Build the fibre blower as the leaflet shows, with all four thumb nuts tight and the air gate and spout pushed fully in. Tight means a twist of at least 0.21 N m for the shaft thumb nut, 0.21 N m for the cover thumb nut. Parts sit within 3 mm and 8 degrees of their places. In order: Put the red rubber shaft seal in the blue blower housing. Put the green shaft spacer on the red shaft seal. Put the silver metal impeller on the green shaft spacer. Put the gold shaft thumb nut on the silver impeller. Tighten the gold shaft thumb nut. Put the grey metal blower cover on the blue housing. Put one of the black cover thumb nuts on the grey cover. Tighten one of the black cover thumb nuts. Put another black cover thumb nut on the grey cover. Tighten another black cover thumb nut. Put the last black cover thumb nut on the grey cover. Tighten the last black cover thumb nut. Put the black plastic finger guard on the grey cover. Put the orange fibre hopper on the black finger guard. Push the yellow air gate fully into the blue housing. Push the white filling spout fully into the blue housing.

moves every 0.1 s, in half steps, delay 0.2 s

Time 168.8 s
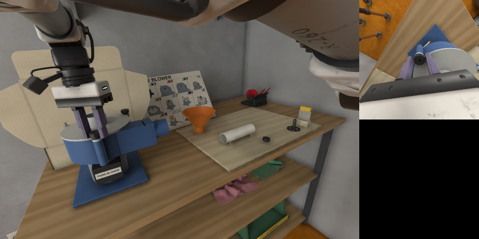C521 R446542339500600500401500515034e491480260

hold
hold
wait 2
R503498501500524500500
R503498501500566500500e496514497
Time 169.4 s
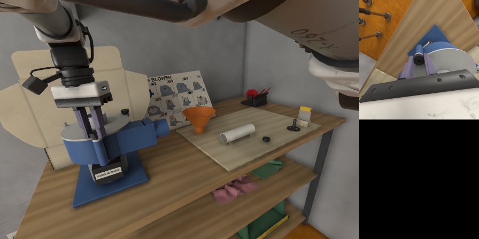C521 R446542339500600500401500515025e491480260

R503498501502596499500
R503498501502606499500e495520496
R503498501502606499500
R503498501502606499500
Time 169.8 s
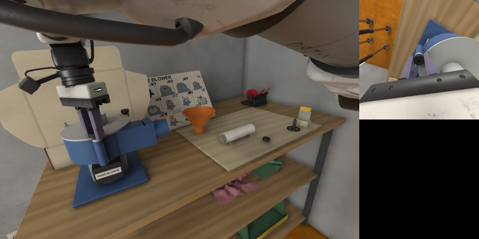C521 R446542339500600500415500553025e490483260

R504498500502606499500e495522498
R504498500501606497500
R504498500501606497500e496518497
R504498500501608497500
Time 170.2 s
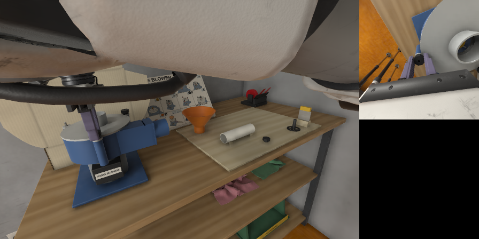C521 R446542339499600500478500597025e489487259

R504498498501608497500e496518500
R504498498501606497500
R504498498501606497500e497516499
R504498498501606497500
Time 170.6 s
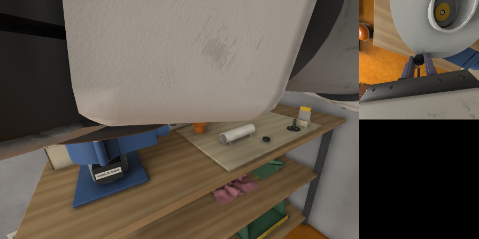C521 R446542339499600500554500584025e488491259

R504498498501606497500e496514502
R504498498499606498500
R504498498499606498500e496514502
R504498498499606498500e498508501
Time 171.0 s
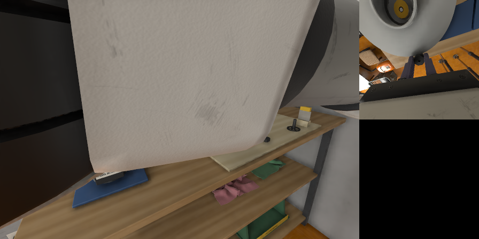C521 R446542339499600500598501522025e488495259

R504498498499606498500
R501498497499606498500e498510501
R501498497499606498500
R502498499499606498500e497510504
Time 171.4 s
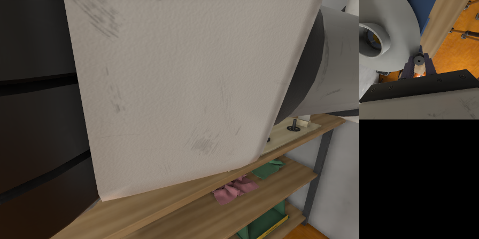C521 R446542339499600500585501447025e487498259

R502498499499606498500
R502498499499606498500e500502500
R502498499499606498500e504476498
R502498499499604498500e503474501
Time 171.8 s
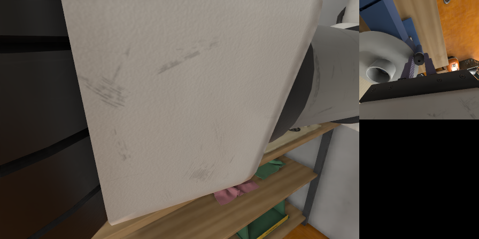C521 R446542339499600500522501402025e487501259

R502498499499604498500
R502498499499604498500e497508504
R502498499499582498500
R502498499499540498500
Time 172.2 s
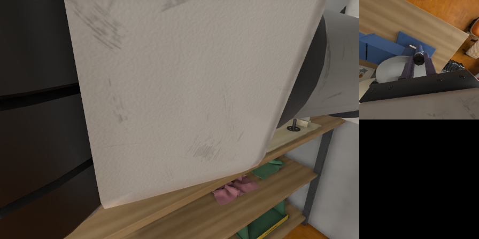C521 R446542339499600501446500416025e487498259

hold
hold
R502498499499500498510
R502498499497500499509
